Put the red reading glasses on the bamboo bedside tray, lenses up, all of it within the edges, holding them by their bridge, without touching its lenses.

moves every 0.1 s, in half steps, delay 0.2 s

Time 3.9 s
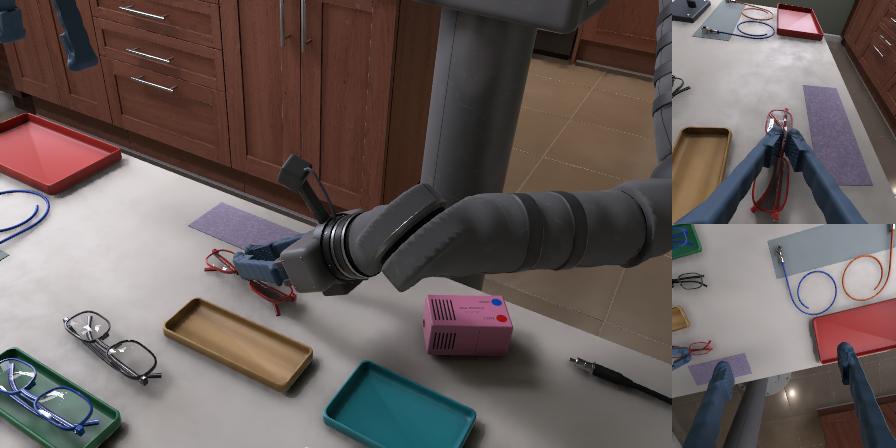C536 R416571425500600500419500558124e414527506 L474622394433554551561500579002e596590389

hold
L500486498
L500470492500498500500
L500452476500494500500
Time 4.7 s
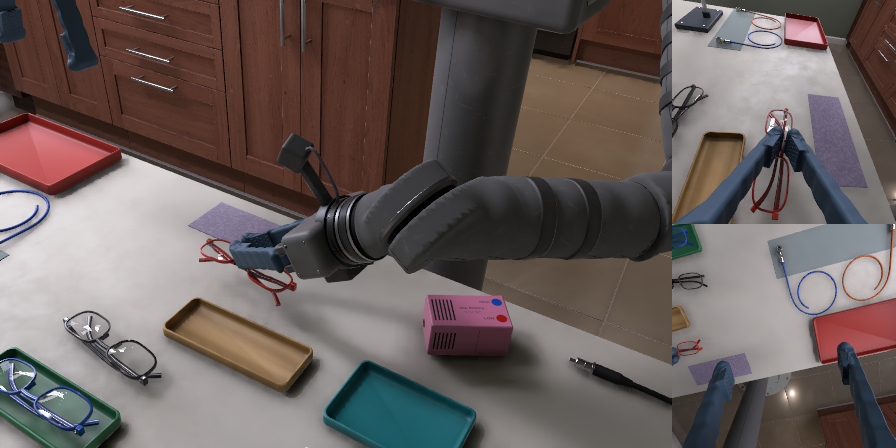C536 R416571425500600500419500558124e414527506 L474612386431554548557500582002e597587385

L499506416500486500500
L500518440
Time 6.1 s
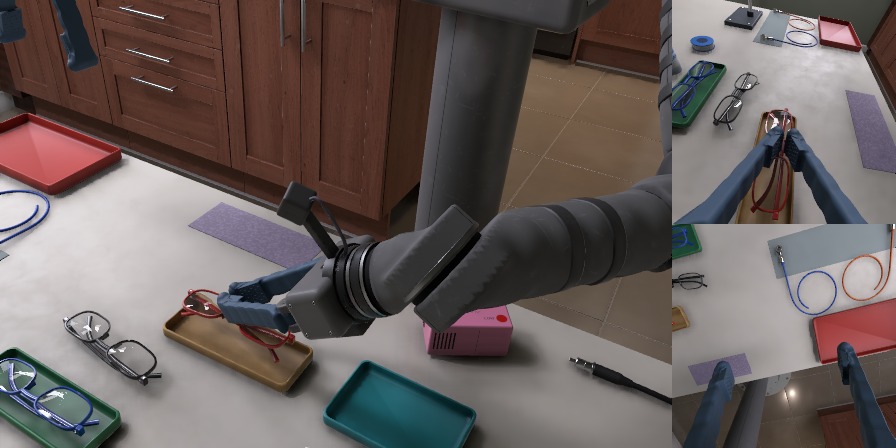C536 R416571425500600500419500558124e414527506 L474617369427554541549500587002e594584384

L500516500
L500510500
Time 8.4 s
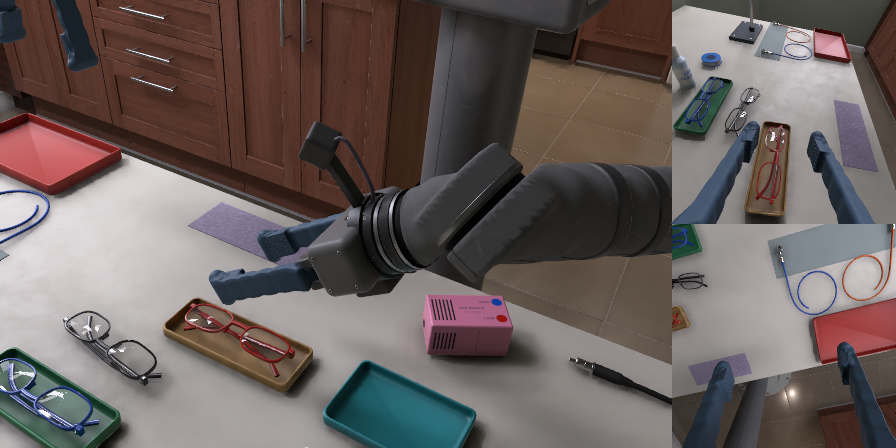C536 R416571425500600500419500558124e414527506 L480599366427554541549500587060e600578378

hold
L500500500
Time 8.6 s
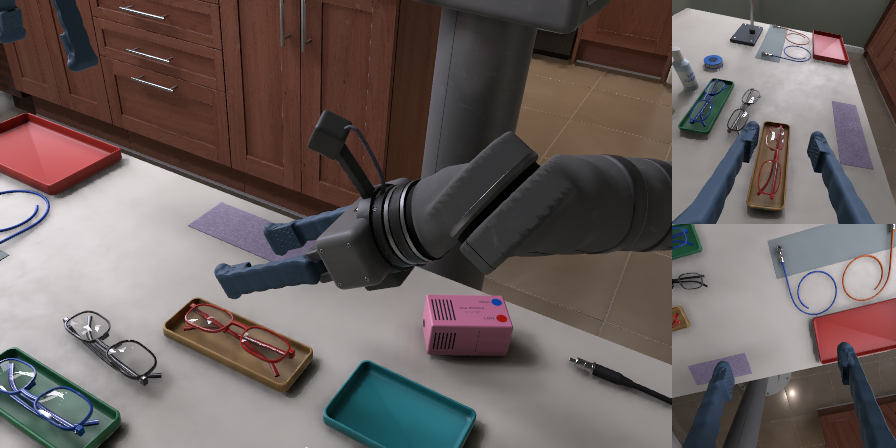C536 R416571425500600500419500558124e414527506 L481598365427554541549500587060e600578378

hold
hold
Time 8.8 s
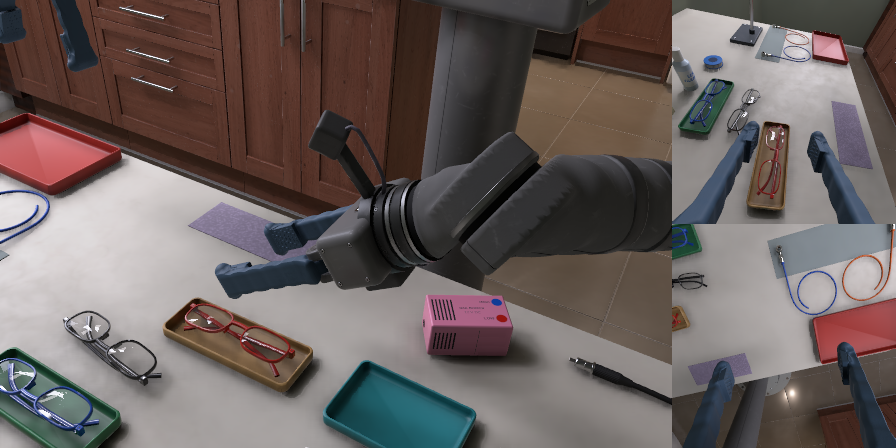C536 R416571425500600500419500558124e414527506 L481598365427554541549500587060e600578378

hold
hold
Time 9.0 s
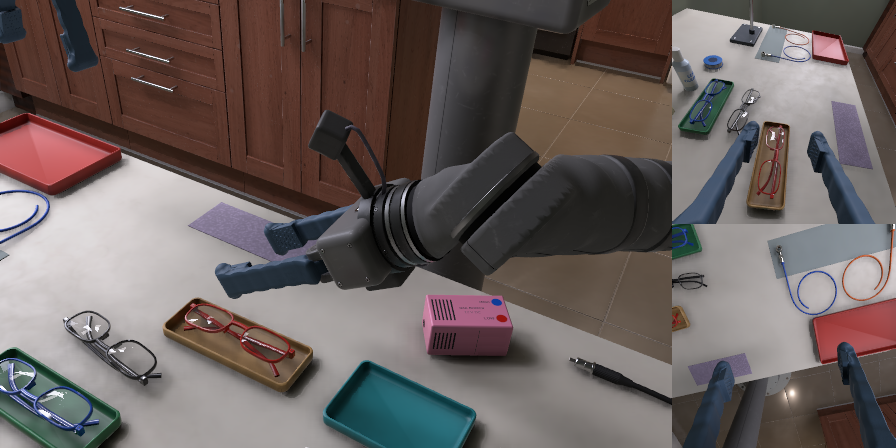C536 R416571425500600500419500558124e414527506 L481598365427554542549500587060e600578378

hold
hold
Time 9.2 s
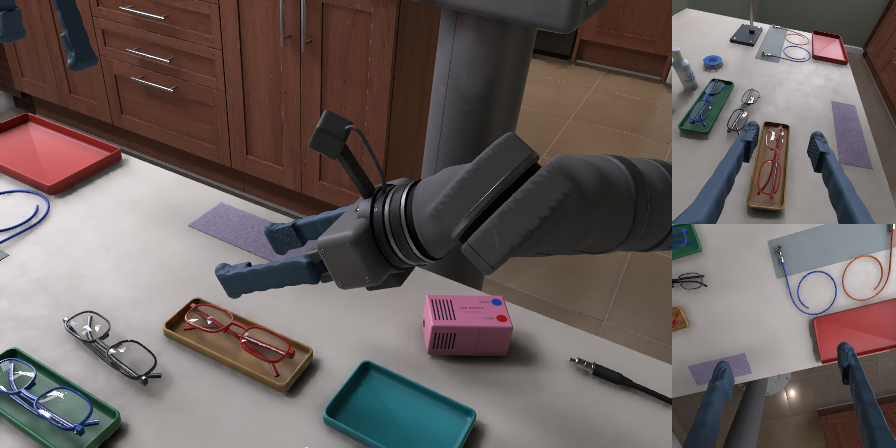C536 R416571425500600500419500558124e414527506 L481598365427554542549500587060e600578378

hold
hold
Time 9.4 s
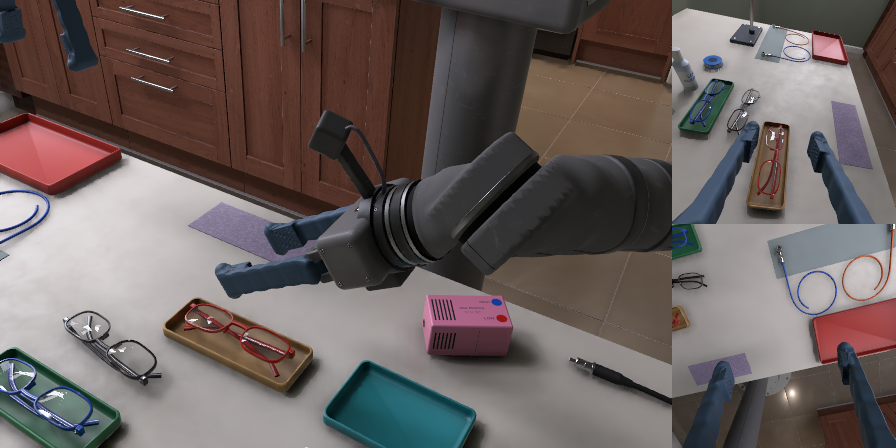C536 R416571425500600500419500558124e414527506 L481598365427554542549500587060e600578378

done
